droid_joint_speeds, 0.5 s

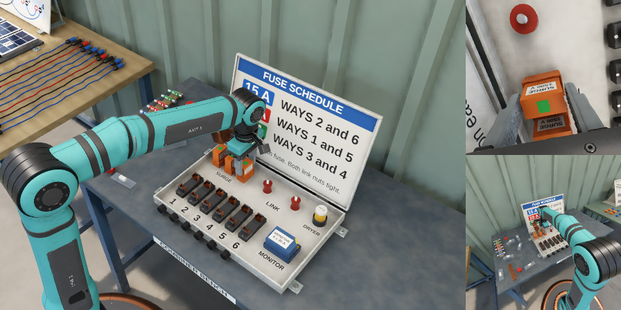R joints 29 0 105 0 74 -99, 575 -291 51, 0 0 -100, -94 35 0, 51. Camera -330 -598 1032, 67 26 -70, 35 -94 -1

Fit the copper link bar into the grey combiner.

[-0.12, -0.10, -0.02, 0.00, 0.12, 0.38, 0.54]
